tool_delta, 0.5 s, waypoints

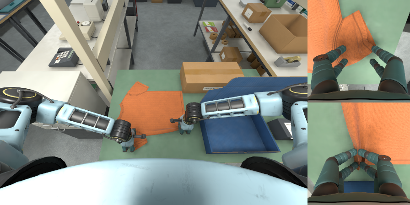R 174 664 205, 0 100 0, 1 0 100, 0, tips 19 -10 129, 19 5 127, -19 8 129, -19 -8 128. L -128 655 125, 0 100 0, 0 0 -100, 56, tips 18 36 131, 19 -36 131, -19 -36 131, -19 36 131. Base. Head 0 60. Camera 690, 0 87 50, 100 0 0

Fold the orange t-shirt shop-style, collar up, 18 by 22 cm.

R500500500t500518491i500476485m500473482r500526483 L500501518500500500501t500500500i500500500m500499500r500500500 E499500
